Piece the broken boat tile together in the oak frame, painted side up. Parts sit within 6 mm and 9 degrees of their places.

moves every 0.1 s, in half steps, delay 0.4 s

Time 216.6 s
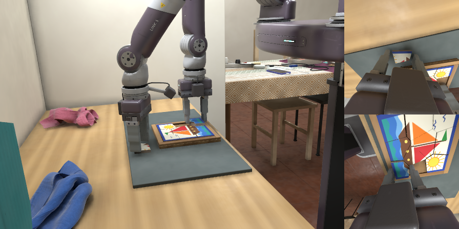C517 R515578488500600500402500481043e525451492 L475581449500600500522500598063e523473441

hold
L502498501
hold
R503498499
hold
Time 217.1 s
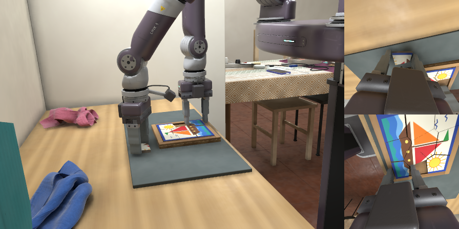C517 R515579488500600500402500480050e524452492 L475582449500600500522500598052e523474441

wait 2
R502490501 L503478499
R501482503 L504460502500502500500
R499478511 L511456514500514500500
R498474526500500500540 L524466532500530500500
R494462548500500500540e508466546 L541476556500556500500
R489452568500500500535e513460564 L557482579500578500500
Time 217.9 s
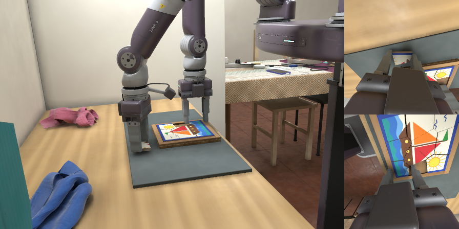C517 R515578488500600500402500480050e525452492 L475579449500600500522500597052e523473441

R487452576 L565488590500588500500
R488454579 L567494591500590500500
R489460577 L565502590500590500500
R486466573 L564508587501586498500
R489478564 L555514574501574498500
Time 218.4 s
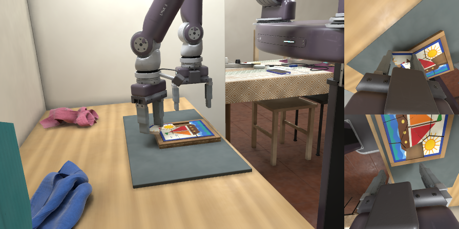C517 R513567501500600499402500480093e527442505 L486572465499600500570500572052e528461451

R493486550 L543516557500558500500
R496492531 L527512536500536500500
R499496515 L514506516503520499500
R500498504 L506504505503508499500
hold
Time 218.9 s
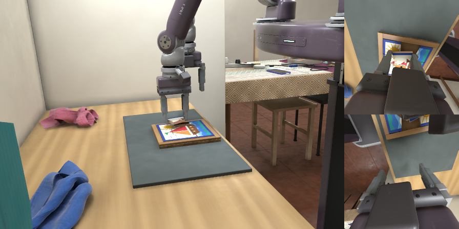C517 R510560517500600499402500480093e529436517 L500575485500600499599500513052e535460463

L502498501500500500500
hold
L503498499
R503498499
hold
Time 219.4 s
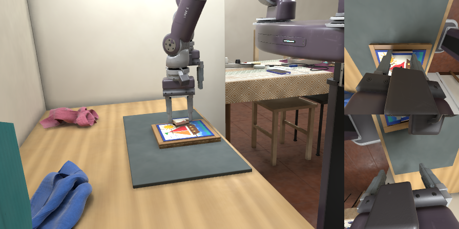C517 R509560520500600500402500480093e529435521 L503576488500600500600500499052e536462467

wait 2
L501500498
L501502498
L501504498
L503506499
L503508499
L503508499
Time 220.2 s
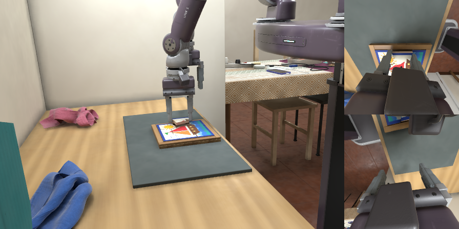C517 R509560521500600500402500480093e529435521 L503577488500600500600500499052e536462467

hold
L501500498
hold
L501498498500500500507
hold
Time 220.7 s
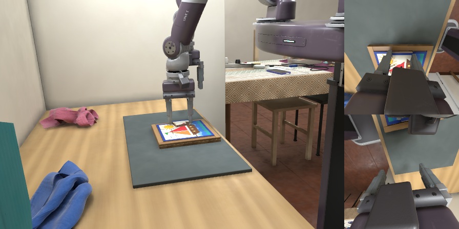C517 R509560521500600500402500480093e529435521 L503579488500600500600500499052e536464467

hold
hold
hold
hold
hold
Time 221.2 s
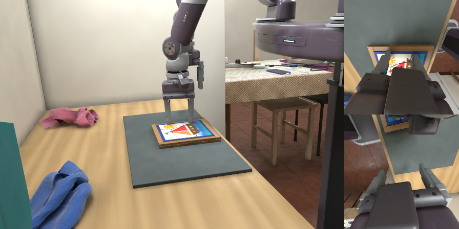C517 R509560521500600500402500480093e529435521 L502579488500600500600500499059e536464467

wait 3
L504490497
L504482496
L505480485
L508478466500500500535
L513468437
L518460415
L519458407
L521460403
L521464403
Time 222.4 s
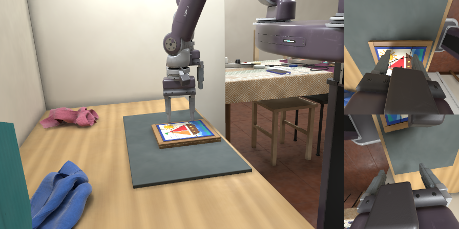C517 R509560521500600500402500480093e529435521 L503575485500600500600500499074e536459465

L521468403
L521472403
L520476405497500501500
L518482419
L515490438
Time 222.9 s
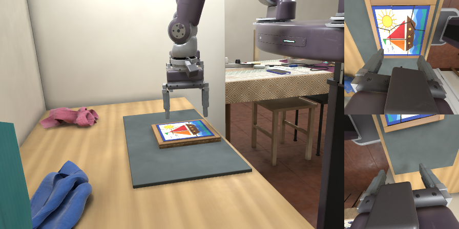C517 R509560521500600500402500480093e529435521 L507565462500600501600500499094e537445450

L511496459
L505498476
hold
hold
hold
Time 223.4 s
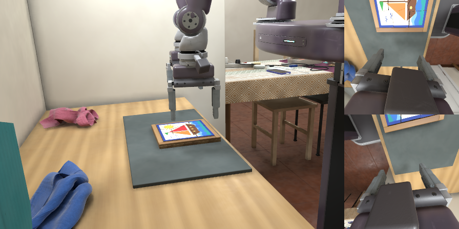C517 R509560520500600500402500480093e529435521 L512560439500600500600500499094e539438434

hold
hold
hold
hold
L503498499
